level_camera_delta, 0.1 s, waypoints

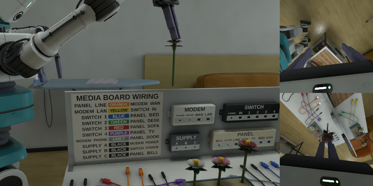R 134 -12 878, 30 95 -13, 52 -5 85, 13. L -497 224 1281, 14 99 -6, 39 0 92, 128. Base. Camera 538, 0 23 97, 100 -2 0

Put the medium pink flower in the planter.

R539542419500500500487 L500500500500501501500 B500500500
